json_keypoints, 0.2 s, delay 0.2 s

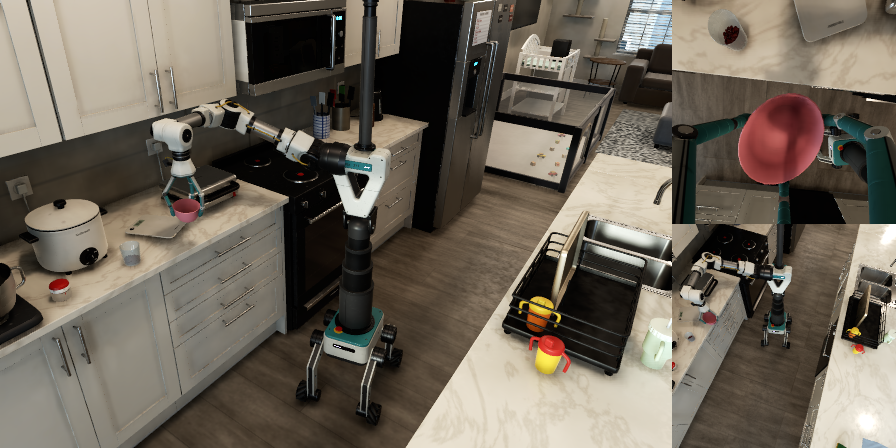R 484 -518 221, 0 0 -100, -80 60 0, 95, tips 0 -55 200, 46 27 200, -46 27 200. Base. Camera 1764 555 1051, -82 -31 -48, -37 93 3
{"arm": {"points": [483.5, -518.0, 341.4, 529.9, -552.2, 221.5, 438.3, -483.3, 221.2], "thumb": [0.0, -54.8, 199.6], "index": [45.6, 27.4, 199.8], "middle": [-46.1, 26.6, 199.9]}, "base": [0.0, 0.0, 0.000]}

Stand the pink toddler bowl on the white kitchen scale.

{"arm": {"points": [454.0, -580.1, 304.6, 504.9, -603.3, 184.7, 403.6, -556.0, 184.6], "thumb": [0.0, -53.3, 199.5], "index": [43.9, 26.6, 199.7], "middle": [-44.4, 25.6, 199.8]}, "base": [-0.2, 0.2, 0.000]}
